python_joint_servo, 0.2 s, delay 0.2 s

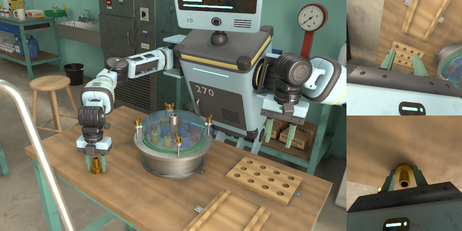R joints 115 16 -105 53 -81 77 5, 652 -161 864, 1 1 -100, -51 86 0, 44. L joints 130 70 -79 105 -78 111 -134, 440 399 1093, 0 -1 -100, 14 -99 1, 46. Torso joints 412. Base. Camera 1208 618 1522, -71 -55 -43, -62 79 1
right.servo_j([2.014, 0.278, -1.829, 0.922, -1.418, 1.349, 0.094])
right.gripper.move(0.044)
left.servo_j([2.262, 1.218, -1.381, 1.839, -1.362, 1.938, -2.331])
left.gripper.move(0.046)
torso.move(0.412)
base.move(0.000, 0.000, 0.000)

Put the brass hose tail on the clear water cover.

right.servo_j([2.041, 0.287, -1.820, 0.941, -1.411, 1.375, 0.102])
right.gripper.move(0.031)
left.servo_j([2.262, 1.219, -1.380, 1.841, -1.362, 1.938, -2.330])
